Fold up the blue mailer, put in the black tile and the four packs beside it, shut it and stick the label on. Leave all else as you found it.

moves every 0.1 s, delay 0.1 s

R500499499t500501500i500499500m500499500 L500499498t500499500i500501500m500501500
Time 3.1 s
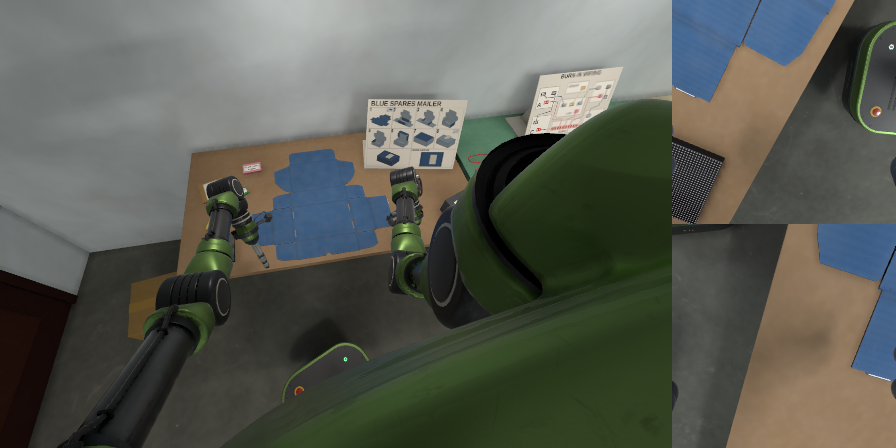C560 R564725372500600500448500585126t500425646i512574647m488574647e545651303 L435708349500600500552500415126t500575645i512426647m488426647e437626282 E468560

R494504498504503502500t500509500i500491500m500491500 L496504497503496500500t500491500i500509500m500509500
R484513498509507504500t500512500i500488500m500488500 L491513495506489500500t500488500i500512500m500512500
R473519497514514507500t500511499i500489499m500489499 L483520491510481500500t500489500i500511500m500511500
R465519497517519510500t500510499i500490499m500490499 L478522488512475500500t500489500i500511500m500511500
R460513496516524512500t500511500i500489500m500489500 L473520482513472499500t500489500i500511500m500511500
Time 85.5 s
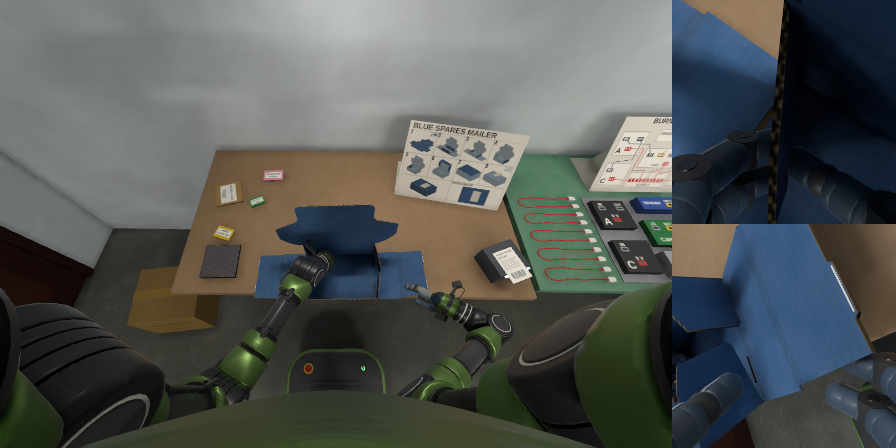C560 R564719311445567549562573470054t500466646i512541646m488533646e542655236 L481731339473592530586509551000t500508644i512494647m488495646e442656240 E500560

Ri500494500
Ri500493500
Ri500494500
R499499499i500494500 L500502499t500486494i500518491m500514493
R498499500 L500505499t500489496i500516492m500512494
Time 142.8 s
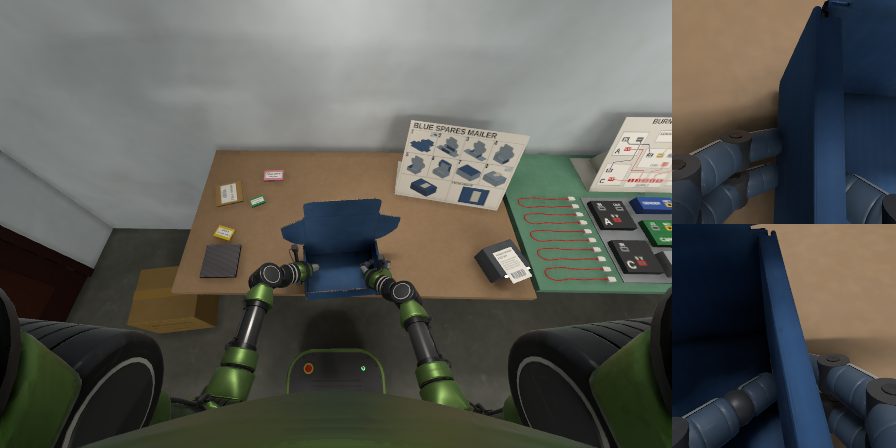C560 R537732343507566575600493496003t500489642i512510646m488510646e558654225 L474731339506587549600491504004t500513643i512492645m488492644e443655230 E500560

L502504503518494510500t500493498i500507497m500507498
L502504503516494509500t500494498m500506498
L502504502513494508500t500495498i500506497
L502504501510495506500t500494498i500506498m500506498
L502507500508496505500t500493497
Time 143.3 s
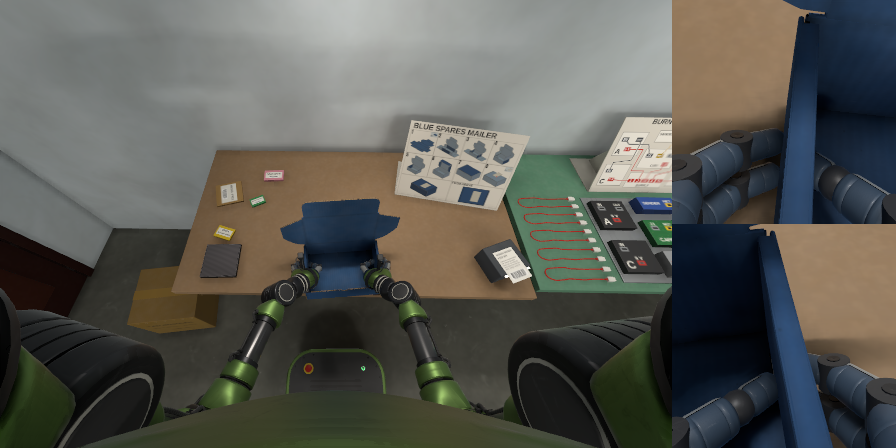C560 R537732343509566575600492495003t500490642i512510646m488510646e558654225 L474731341492574566599502510005t500514643i512492645m488492645e440654226 E500560

Lt500493498
Li500505498m500505498
L502507500506498503500
hold
hold
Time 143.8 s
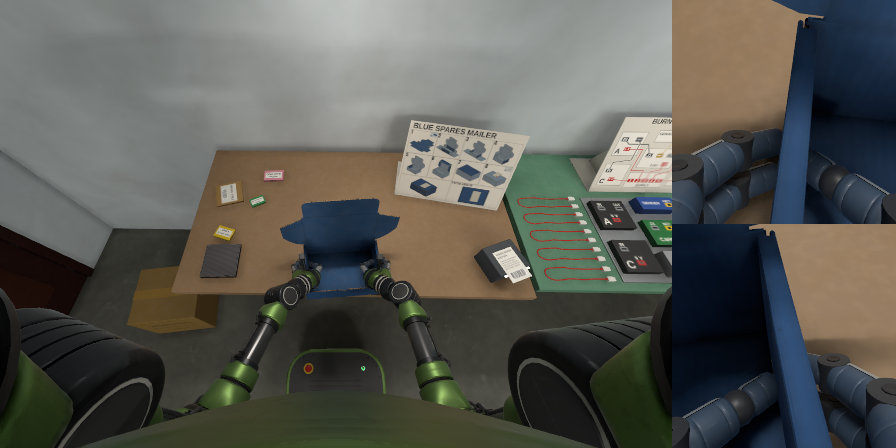C560 R537732343509566575600492495003t500490642i512510646m488510646e558654225 L474731341487572569599505513005t500515644i512492645m488492645e438654227 E500560

hold
R499504497497499500500 L502504500499499501500t500491496i500507497m500507497
R499501498493500499500 L501501500493500499500t500484493i500512495m500512495
R500500500493500499500 L501500503494501499500t500482491i500514494m500514494
R500501502496501499500 L501500506i500515493m500515493
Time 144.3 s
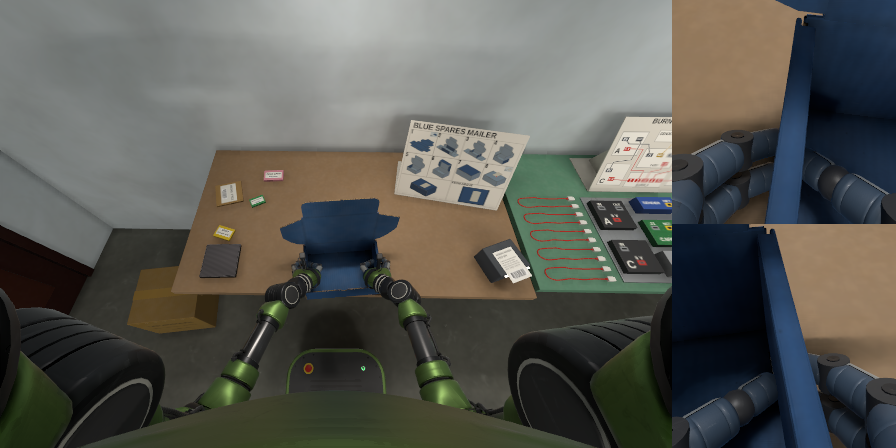C560 R537732343510568573599491495003t500490642i512510646m488510646e558654225 L474731340487575565599506514004t500513643i512492645m488492645e439654227 E500560

R500501505499502500500 L501500511500502500500m500516493
R500501508500503500500 L501500516501503500500
R500501511500504501500 L501500521500504500500
R501501514500504500500 L502500524500505500500
R501501515499504500500 L502500526500505500500
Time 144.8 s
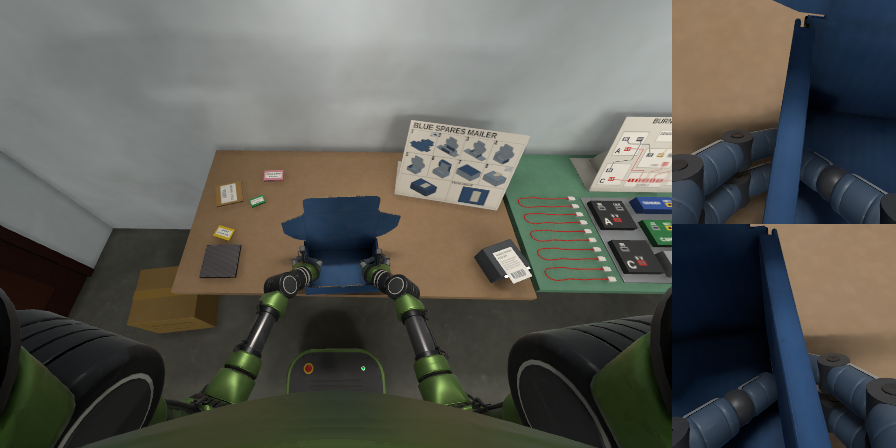C560 R537731346513570570599490492003t500489642i512510646m488510646e558655227 L474731345489576564599505510004t500513643i512492645m488492645e441655231 E500560

R500501514499504500500 L502500525500505500500
R500501512500504500500 L501500522500504500500
R500501509500503500500 L501500518500503500500
R500501506500502500500 L501500512
R500501504t500511495i500487494m500487494 L501500508499502500500t500488495i500512495m500512494
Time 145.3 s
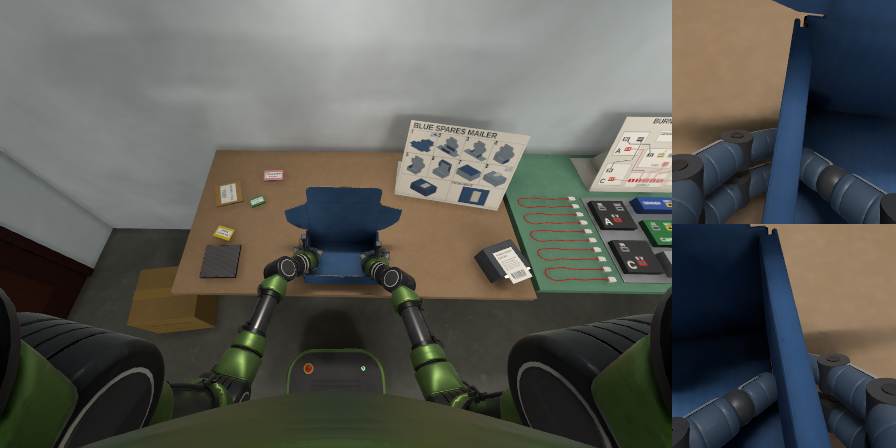C560 R538732351517570569598490485003t500489642i512510646m488510646e557655232 L475731356493576565600506503004t500513643i512492645m488492645e444656240 E500560

R500501501500501500500t500504498i500495498m500495498 Lt500496498i500504498m500504498
Rt500499500i500501500m500501500 Lt500501500i500499500m500499500
Rt500498500i500502500m500502500 Lt500502500i500498500m500498500
Rt500497500i500503500m500503500 Lt500503500i500497500m500497500
R500501499t500496501i500504500m500504500 Lt500504500i500496500m500496500
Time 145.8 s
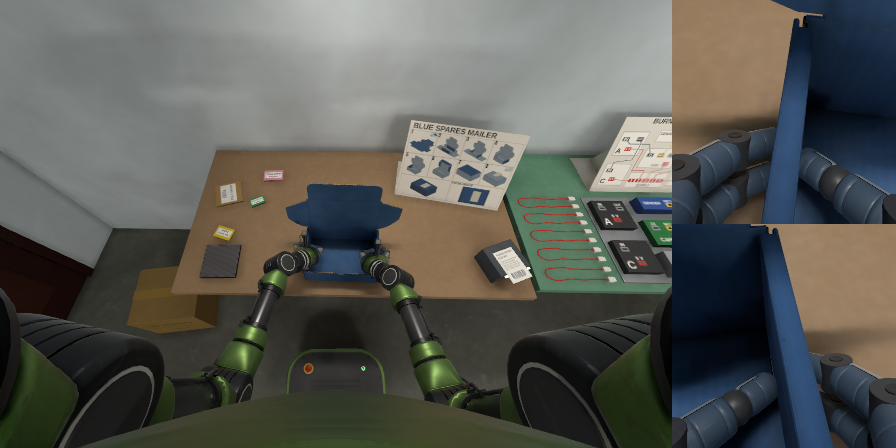C560 R538732353519570569598490484007t500488642i512512646m488512647e557656234 L475731358494577564600506502007t500515643i512490645m488490646e445656243 E500560

Rt500496500
Ri500504500m500504500 Li500494500m500494500
Rt500498501i500504500m500504500 Lt500501502i500494501m500494501
Rt500497502i500504500m500504500 Lt500501502i500495501
Rt500493503i500507500m500507500 Lt500506502i500492501m500493501
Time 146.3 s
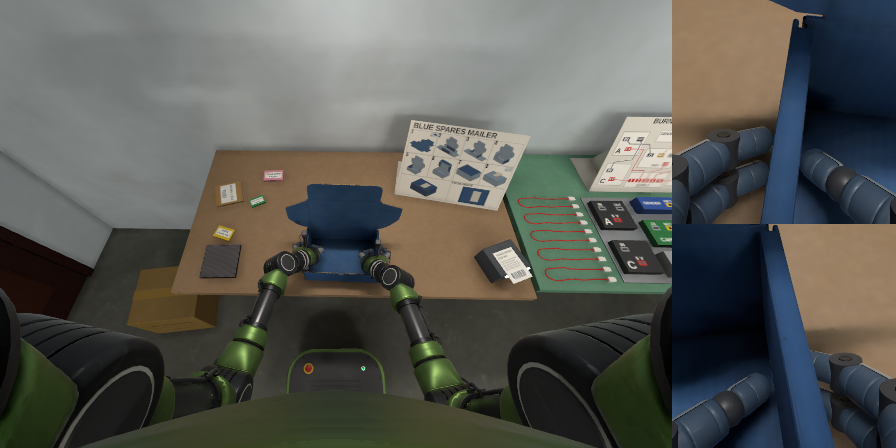C560 R538732353518571568598490484017t500483642i512517646m488517646e557656234 L475731358494577564600506502018t500519644i512484646m488484646e445656243 E500560

R500498500t500490502i500509500m500509500 L500498499t500509500i500490500m500490500
R500495499500500500500t500494501i500505500m500505500 L500494499t500504500i500496500m500496500
R499486497498500500500t500492500i500508500m500507500 L500484496498500500500t500508500i500492500m500492500
R499476494495500501500t500494500 L500473493495500500500
R499465491493500501500 L500459489491500500500
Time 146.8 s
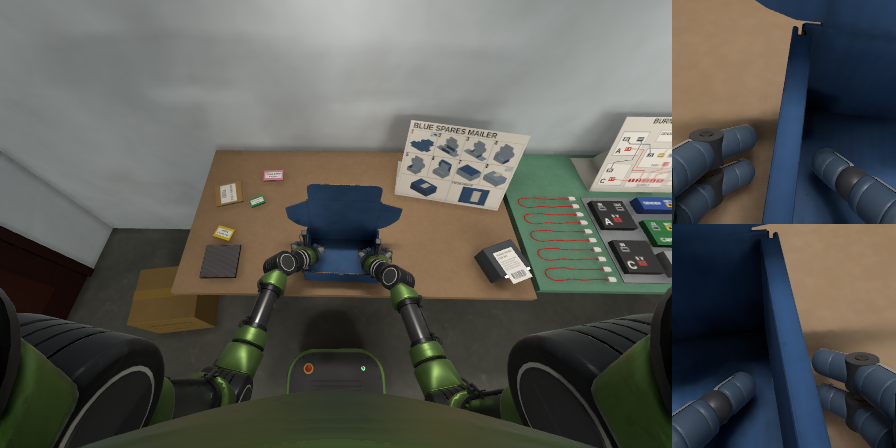C560 R538730352518571568598490484036t500473645i512526646m488526647e557655233 L475729357495577564600506502035t500526645i512475646m488475647e444656242 E500560

R501459489491500500500t500496500i500503500m500504500 L498451487488500500500t500503500i500497500m500496500
R505457487489500500500t500489500i500511500m500511500 L491451483487500500500t500511500i500490500m500489500
R509458485488499501500t500482500i500518500m500519500 L482457480488500500500t500518500i500482500m500482500
R516461482487498503500t500479500i500521500m500521500 L470466476489500499500t500521500i500478500m500479500
R522465479487497504500 L461473473490500498500t500515500
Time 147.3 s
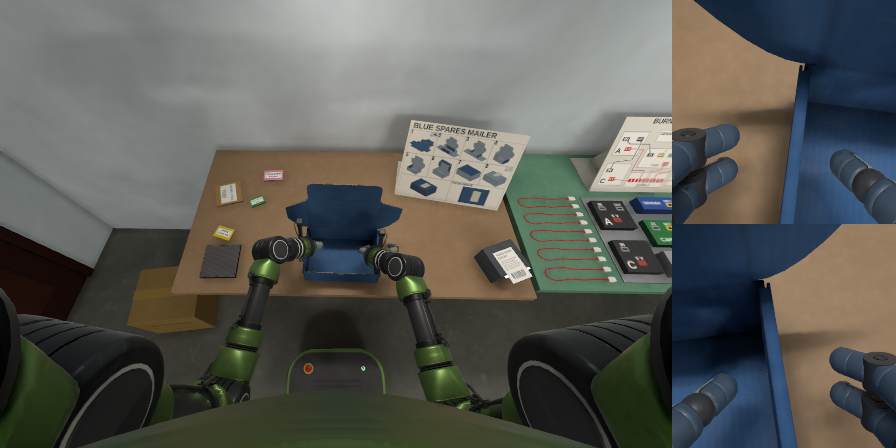C560 R539714347517580557598489486063t500459645i512539647m488539647e558655228 L473710351495586551600506500062t500540646i512462647m488461647e444656238 E500560

R527469476486496505500 L456477470490500498500
R531472474486495505500 L454478470491500498500
R533474474486495505500 L454479470491500498500
R532476476487495505500m500501500 L455480472491500498500
R527480479489496504500 L462483475491500498500
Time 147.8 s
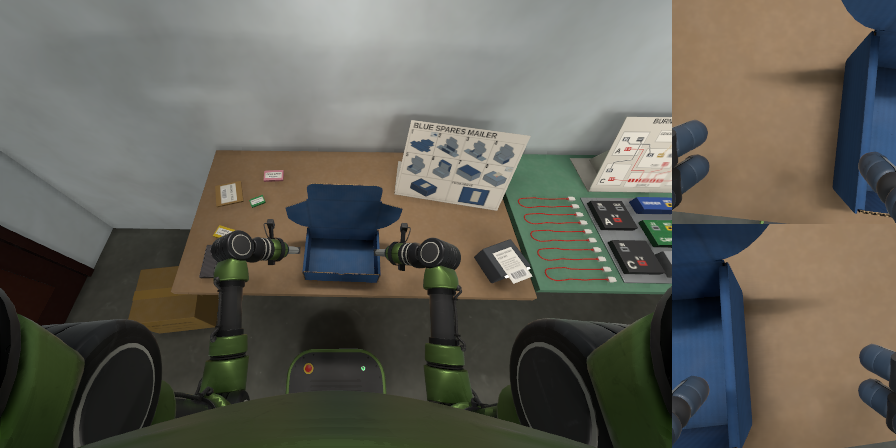C560 R550700337507591540600495494091t500445645i512553647m488553647e553655228 L454699339498593538600502500092t500555646i512446646m488447647e447655233 E500560

R522484484491496503500 L470486480493500499500
R514490490494498502500 L482492488
L491496494498500500500
hold
hold
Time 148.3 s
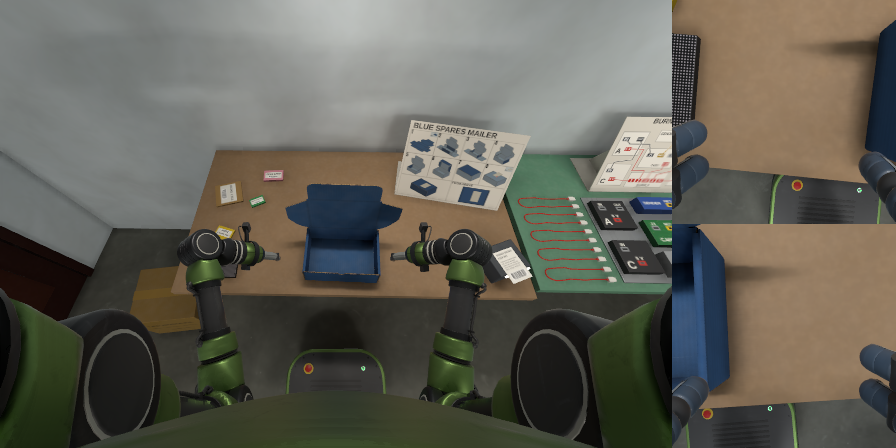C560 R559694330501596529600499499092t500445645i512554647m488554647e552655232 L442694331500595530600500499092t500555646i512446646m488446647e449655233 E500560

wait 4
L500499498
hold
hold
hold
B501500500
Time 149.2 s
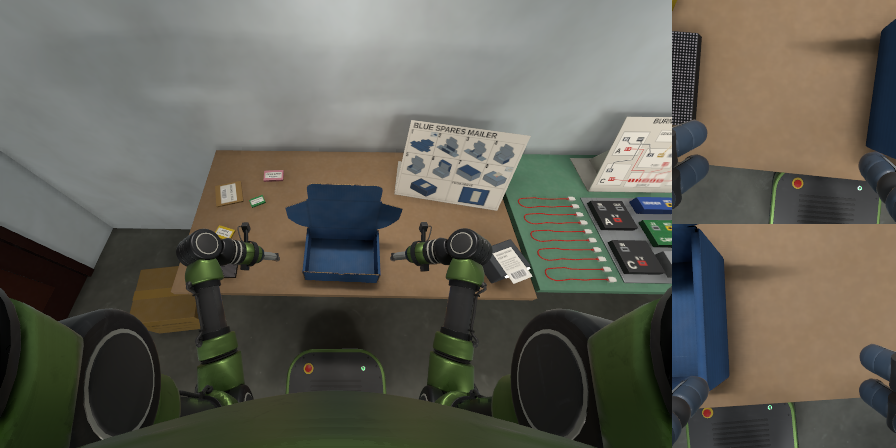C560 R559694330501596529600499499092t500445645i512554647m488554647e552655232 L442694331500596529600500499092t500555646i512446646m488446647e449655233 E500560

B506496497
B514491492
B517490491
B512494494
hold
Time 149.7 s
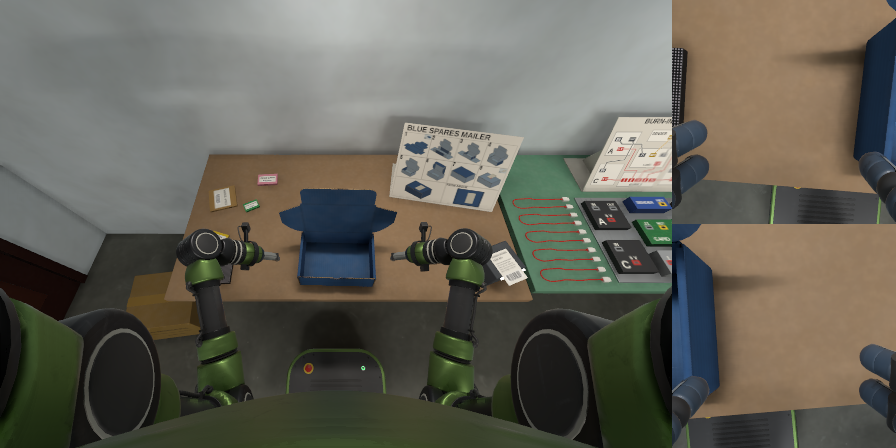C560 R559694330501596529600499499092t500445645i512554647m488554647e551655232 L442694331500596529600500499092t500555646i512446646m488446647e448655233 E500560

hold
hold
hold
hold
hold
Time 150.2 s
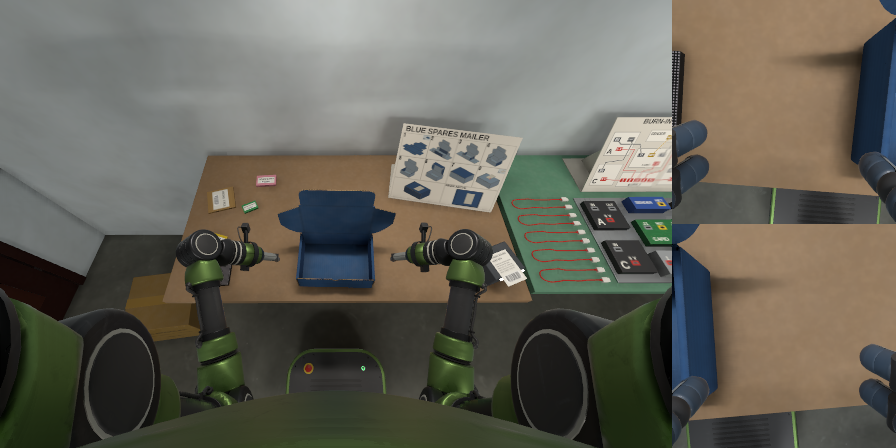C560 R559693330501596529600499499092t500445645i512554647m488554647e553655233 L442693331500596529600500499092t500555646i512446646m488446647e450655234 E500560

hold
hold
hold
R499498497
hold
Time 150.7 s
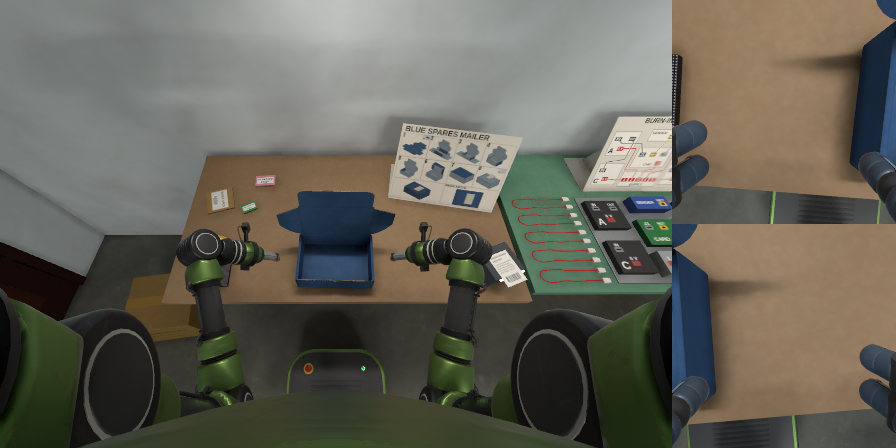C560 R559694330501596529600499499092t500445645i512554647m488554647e552655232 L442694331500596529600500499092t500555646i512446646m488446647e449655233 E500560

hold
Lt500506500i500494500m500494500
Lt500521497i500479497m500479497
Lt500534490i500468491m500468491
Lt500538483i500461484m500461484
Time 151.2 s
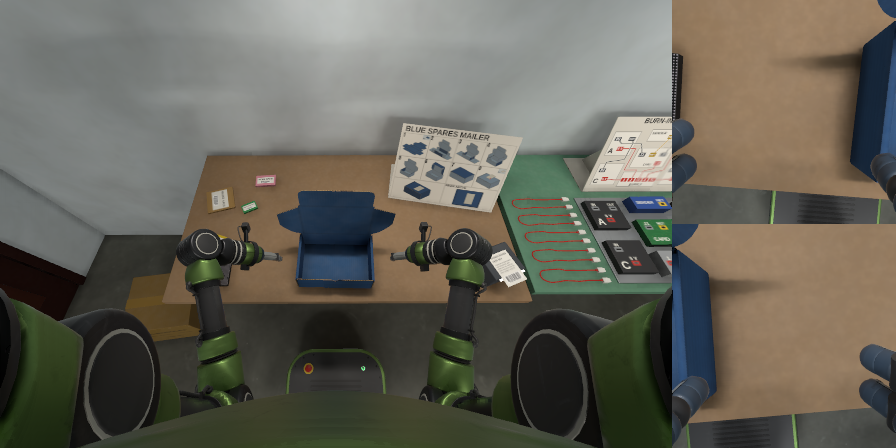C560 R559694330501596529600499499092t500445645i512554647m488554647e552655232 L442694331500596529600500499118t500568645i512433646m488433646e449655233 E500560

Li500474486m500473486
Lt500515489i500484489m500483489
hold
Li500496497
Lt500497502i500503502m500503502
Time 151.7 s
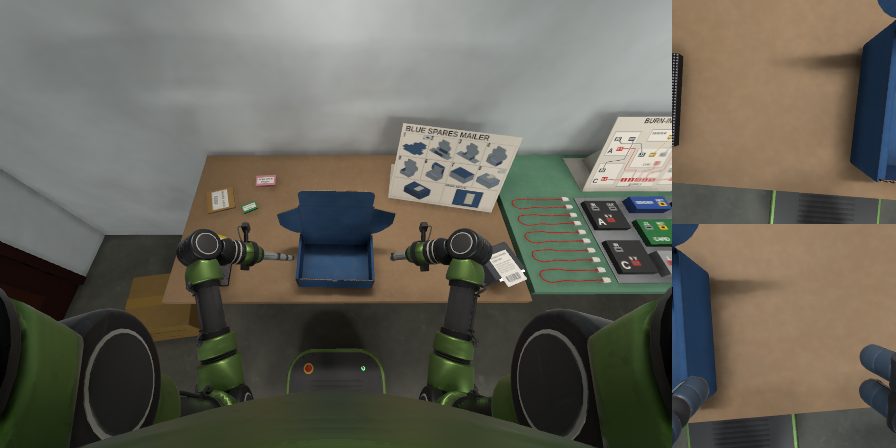C560 R559694330501596529600499499092t500445645i512554647m488554647e552655232 L442694331500596529600500499126t500600629i512401631m488399629e449655233 E500560

L491503501t500489508i500513508m500513508
R500500499 L480507504t500487509m500513508
L464513508499499500500i500510507m500512508
L452518512498499501500i500505503m500505503
L443522514498499501500i500501501
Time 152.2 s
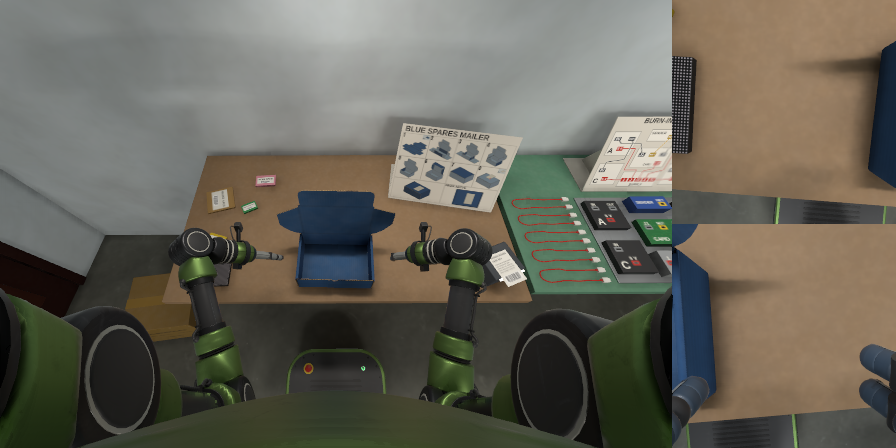C560 R559694330501596529600499499092t500445645i512554647m488554647e552655232 L434697333500596529600500500126t500588638i512413639m488412638e448656237 E500560

L439523514498499501500t500496502i500504502m500504502
L438522514t500489505i500509504m500509504
L439522513498499501500t500500501i500501501m500499500
L440521513498498501500t500497502i500503502m500502501
L441521512t500505498i500496498m500497499
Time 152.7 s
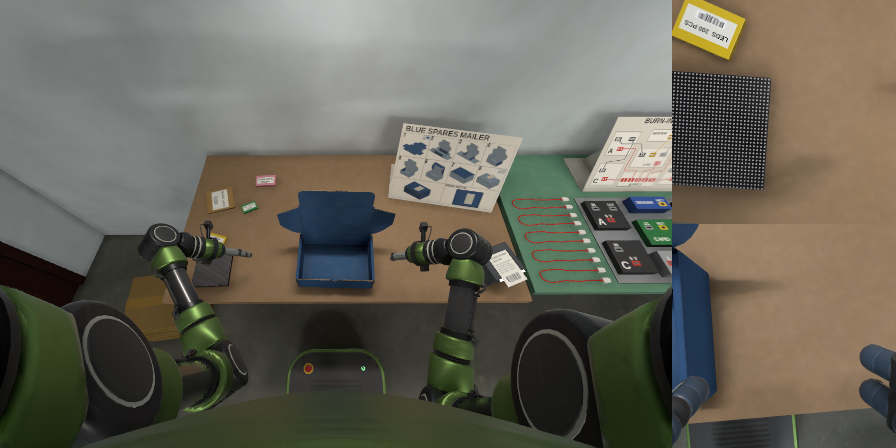C560 R559694330501596529600499499092t500445645i512554647m488554647e552655232 L407707340499597526600500501126t500582641i512418642m488417641e440656252 E500560

L450517510t500503498
L461513507499499500500
L477507504i500498499
L489502501
L498500499500500501500
